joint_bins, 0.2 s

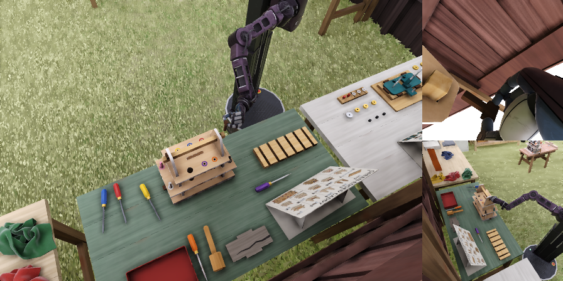R joints 66 106 -103 75 -24 -63 58, 180 -824 372, -45 -88 12, 87 -41 26, 11, tips 14 23 91, 14 54 92, 5 37 53, -9 36 47, -18 35 43. Torso joints 766. Base. Camera 482 -1364 1300, -28 41 -87, 81 58 1

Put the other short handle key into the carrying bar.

128 128 128 128 128 128 128 0 128 128 128 128 128 128 128 128 128 128 128 128 128 128 128 128 128 128 128
